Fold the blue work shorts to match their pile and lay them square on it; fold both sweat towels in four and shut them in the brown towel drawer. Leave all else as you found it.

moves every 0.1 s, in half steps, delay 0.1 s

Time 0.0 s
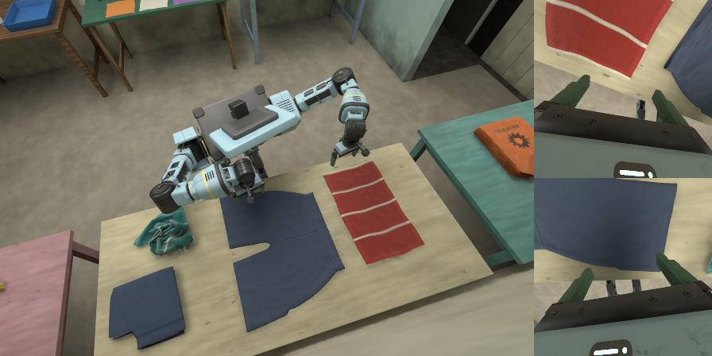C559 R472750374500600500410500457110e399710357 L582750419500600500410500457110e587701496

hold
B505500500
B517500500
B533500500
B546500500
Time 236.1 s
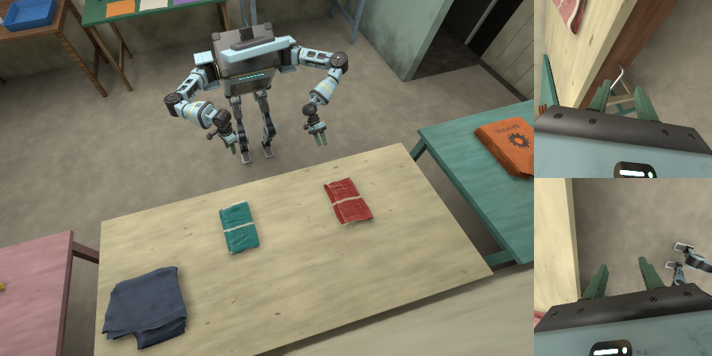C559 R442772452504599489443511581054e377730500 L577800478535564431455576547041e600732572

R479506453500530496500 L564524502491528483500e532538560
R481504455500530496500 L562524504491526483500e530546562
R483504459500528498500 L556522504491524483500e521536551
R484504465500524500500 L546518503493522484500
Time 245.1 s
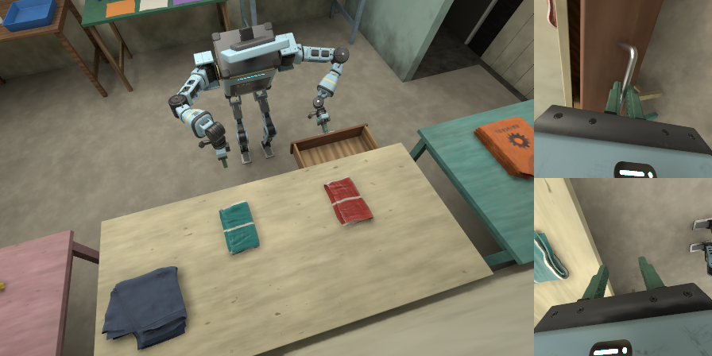C559 R435774437503599489474512596054e382731498 L588822516522550416486587548010e609751616

L497500522
L497500522
L497500522
L497500522
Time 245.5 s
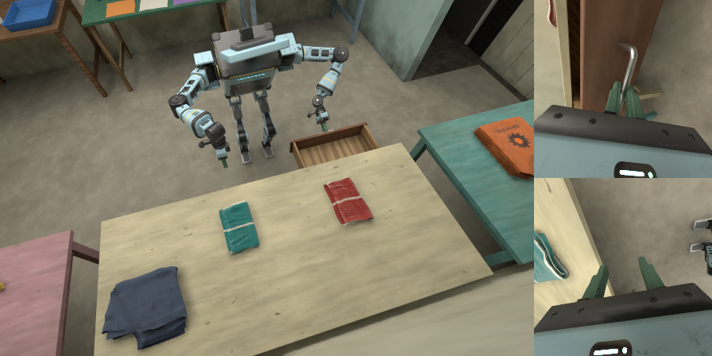C559 R435774437503599489474512596054e382731498 L588822518522550416486587548010e609750618

L497500522
L495500522
L495500522
L495500522
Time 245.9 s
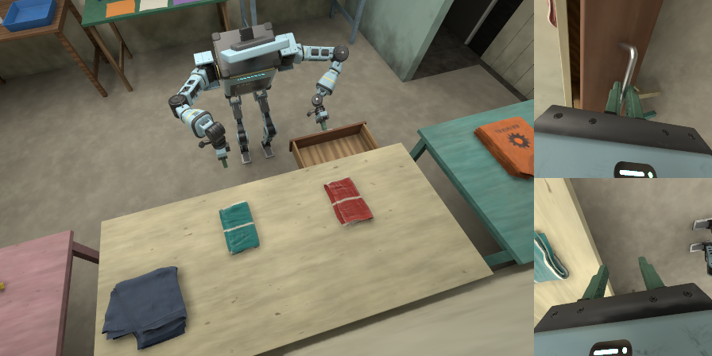C559 R435774437503599489474512596054e382731498 L587822521522550416486587548010e609750620

L495500522
L495500522
L495500522
L495500522
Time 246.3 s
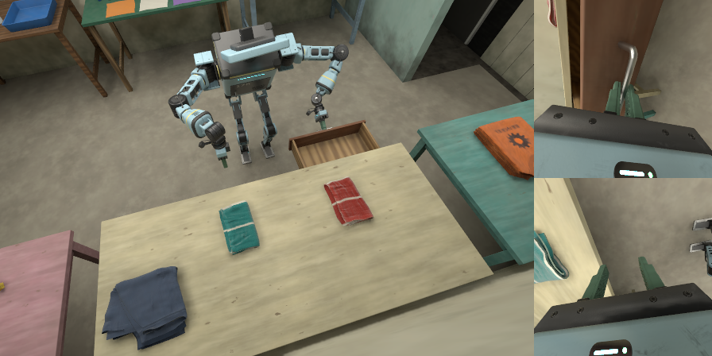C559 R435774437503599489474512596054e382731498 L586822523522550416486587548010e609750621

L495500522
L495500522
L495500522
L495500522
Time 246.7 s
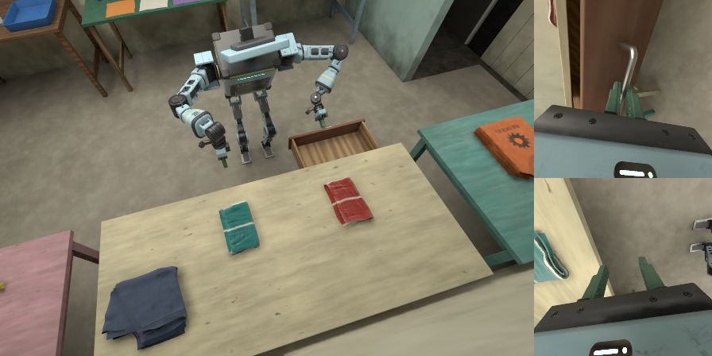C559 R435774437503599489474512596054e382731498 L586822526522550416486587548010e609749623

L495500522
L493500522
L493500522
L493500522
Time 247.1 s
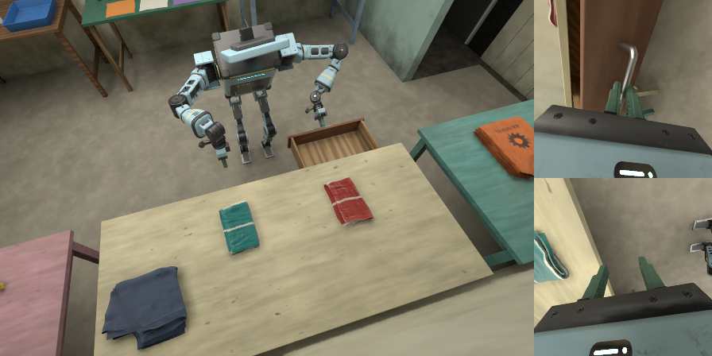C559 R435774437503599489474512596054e382731498 L585822528522550416486587548010e609749625

L493500522
L493500522
L493500522
L493500522
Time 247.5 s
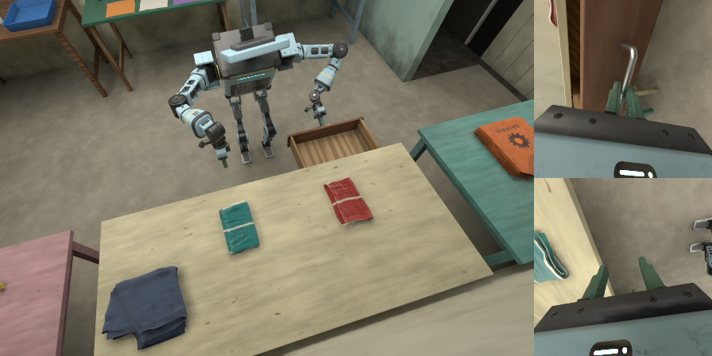C559 R435774437503599489474512596054e382731498 L584822530522550416486587548010e608748626

L493500522
L493500522
L493500522
L493500520
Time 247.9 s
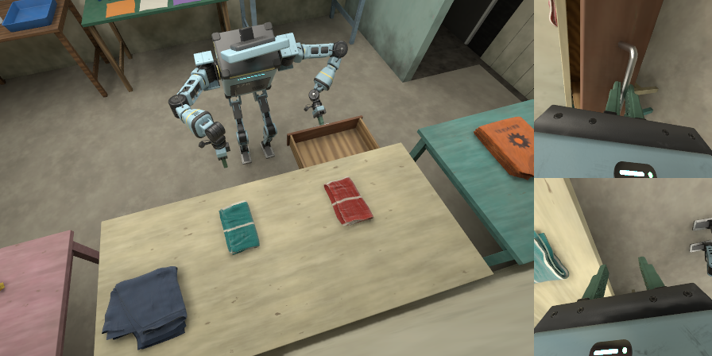C559 R435774437503599489474512596054e382731498 L584822533522550416486587548010e608747628

L493500520
L491500523
L491500523
L491500523
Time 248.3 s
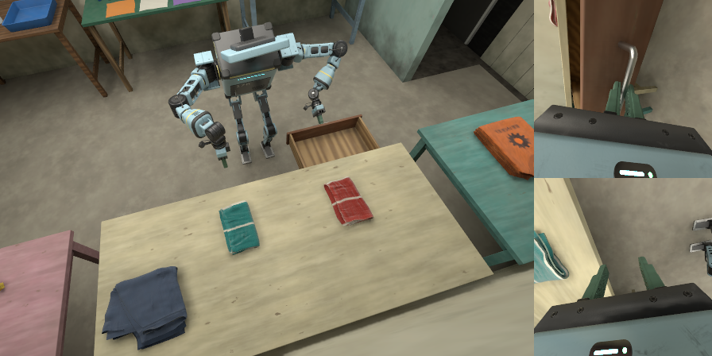C559 R435774437503599489474512596054e382731498 L583822535523550416486587548010e608747629

L491500521
L491500521
L491500523
L491500523
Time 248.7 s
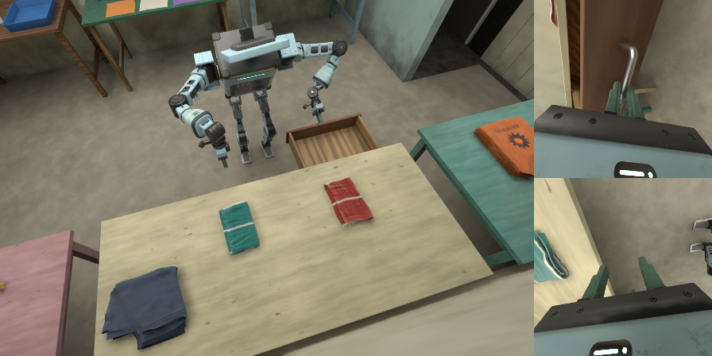C559 R435774437503599489474512596054e382731498 L582822538523550416486587548010e608746631

L491500521
L491500521
L489500523
L489500523
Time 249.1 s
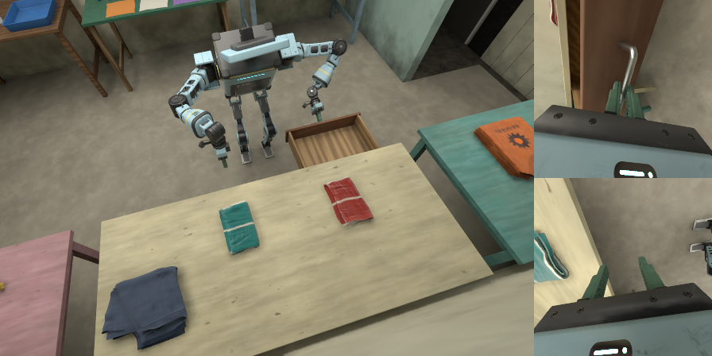C559 R435774437503599489474512596054e382731498 L582822540523550416486587548010e607746632

L489500523
L489500521
L489500521
L489500521
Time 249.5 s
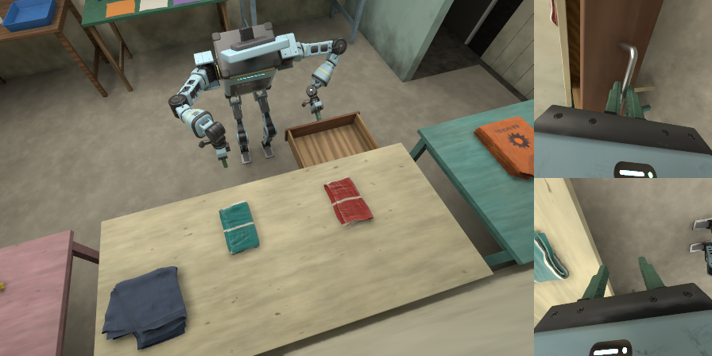C559 R435774437503599489474512596054e382731498 L581822543523550416486587548010e607745633

L489500521
L489500521
L489500521
L489500521
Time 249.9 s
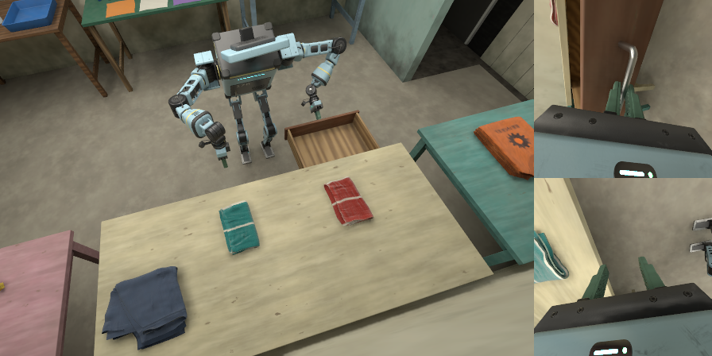C559 R435774437503599489474512596054e382731498 L580822545523550416486587548010e607744634

hold
L491500513
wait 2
L500498500500500500500
hold
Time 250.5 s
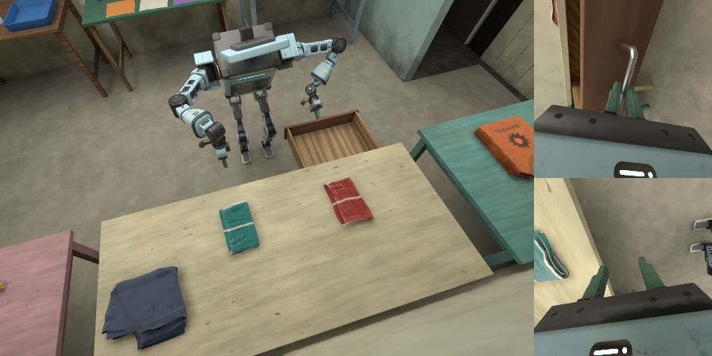C559 R435774437503599489474512596054e382731498 L580822546523550416486587548010e606744635

hold
hold
L498498502500500500520
hold
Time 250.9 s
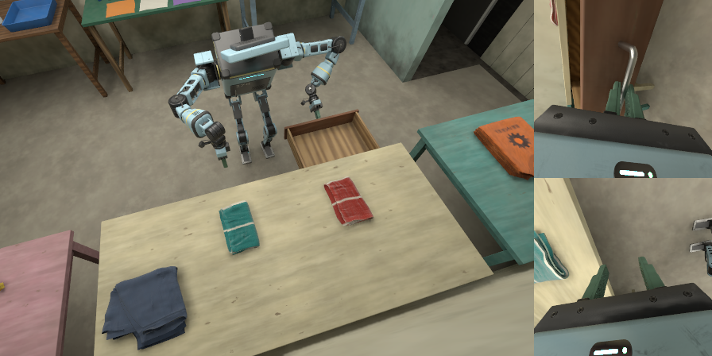C559 R435774437503599489474512596054e382731498 L580822546523550416486587548010e606744635

hold
L500502500
L500502500
L496502506
L495500510
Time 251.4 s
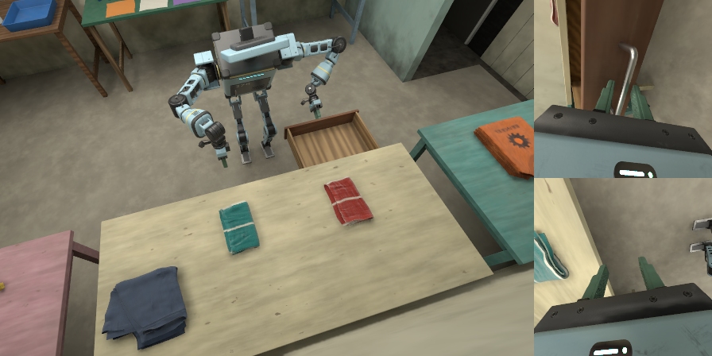C559 R435774437503599489474512596054e382731498 L580822546523550416486587548030e606744635

L497496512500500502500
L501494516
L512488529
L524480539502500500500
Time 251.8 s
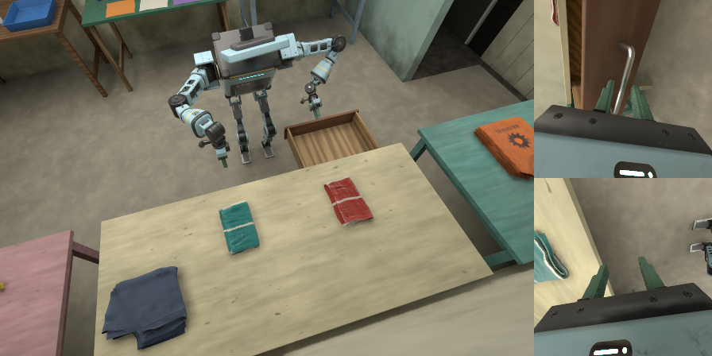C559 R435774437503599489474512596054e382731498 L580821550522550416485587548030e605741639

L538472534508502501500
L550464525514502503503
L560454522518502503500
L563446520520502505503
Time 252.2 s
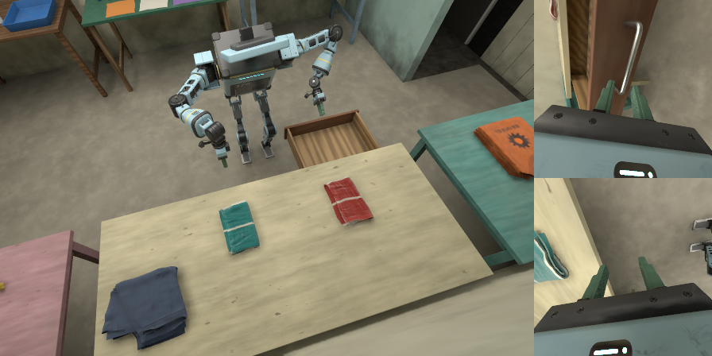C559 R435774437503599489474512596054e382731498 L589814557521556420484583554033e597727653

L559440514520502505500
L551442507520502505500
L536446496520500505500
L521452483518500505505
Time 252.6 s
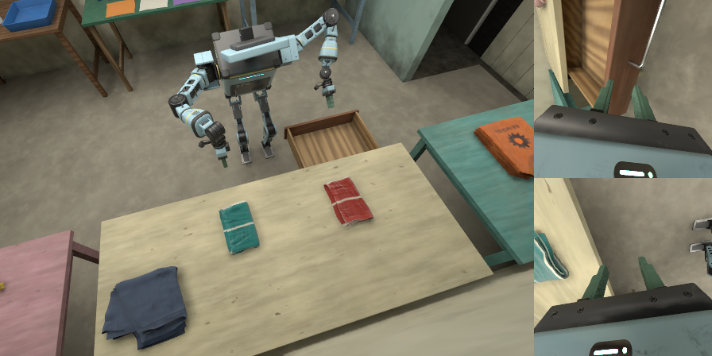C559 R435774437503599489474512596054e382731498 L599803560518567428483574565034e592711653

L510456469518500505500
L505458458520500505503
L500460442520500505500
L496466438518500503500
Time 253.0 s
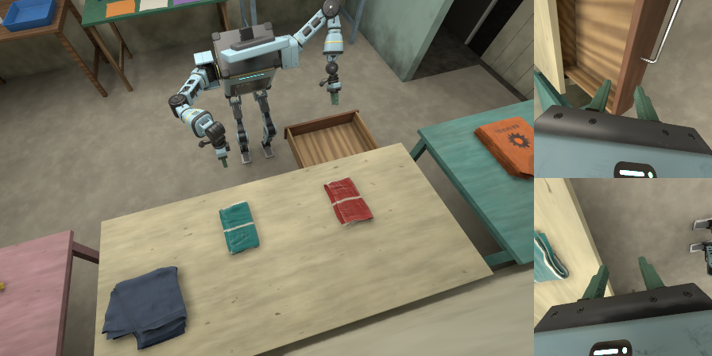C559 R435773437503599489474512596054e382731498 L602793554515578440480562576042e588690635

L496480460510502501500
hold
Le504504508
L500502502500500500500e507506512
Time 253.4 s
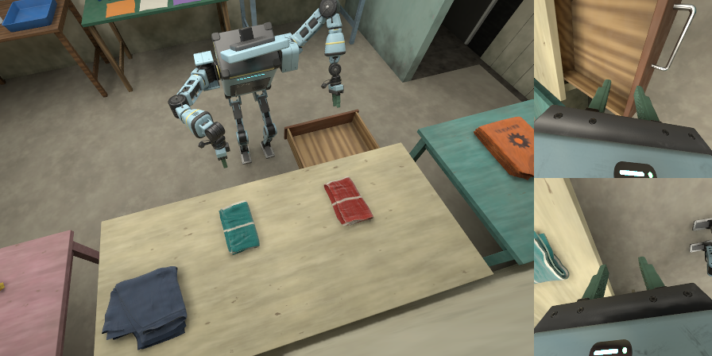C559 R435774437503599489474512596054e382731498 L602788545513583446480555581042e583680618

Le505506510
hold
Le504504508
Le507506512
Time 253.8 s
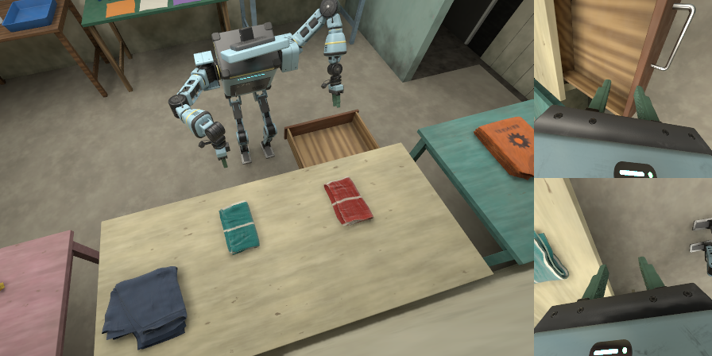C559 R435774437503599489474512596054e382731498 L602788545513583446480555581042e583681619

L500500502e507508512
Le505508512
Le507510514
Le509512515
